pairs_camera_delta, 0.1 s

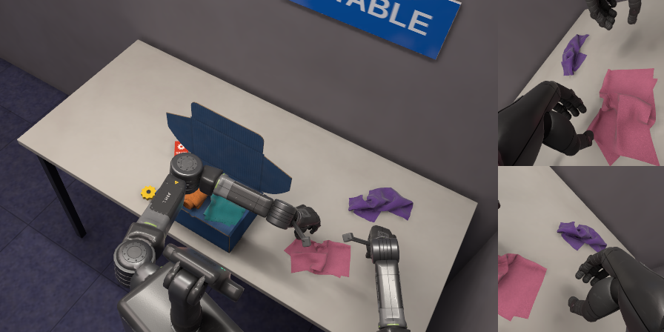R 379 259 1538, -4 58 81, 35 -75 56, 32, tips 15 24 124, 21 70 125, 4 72 125, -12 73 122, -28 75 110. L 183 218 1591, -3 59 81, -84 43 -34, 32, tips 16 -25 124, 21 -70 125, 4 -73 125, -13 -74 122, -28 -76 109. Base. Camera 2297, 4 -59 -81

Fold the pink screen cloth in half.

R: position x=-15 y=-8 z=+28 rotation rx=+0.5 ry=-2.1 rz=-3.4 grip=+1 thumb thumb_x=+0 thumb_y=-2 thumb_z=+0 index index_x=+0 index_y=+1 index_z=+1 middle middle_x=+0 middle_y=-1 middle_z=+0 ring ring_x=+0 ring_y=-2 ring_z=+0 little little_x=+1 little_y=-1 little_z=+0 | L: position x=-5 y=+4 z=+9 rotation rx=+0.2 ry=-4.2 rz=-5.6 grip=+2 thumb thumb_x=+0 thumb_y=+3 thumb_z=+0 index index_x=+0 index_y=-1 index_z=+0 middle middle_x=+0 middle_y=+1 middle_z=+0 ring ring_x=+0 ring_y=+2 ring_z=+0 little little_x=+0 little_y=+2 little_z=+0 | base forward=+0 left=+0 turn_left=+0.0
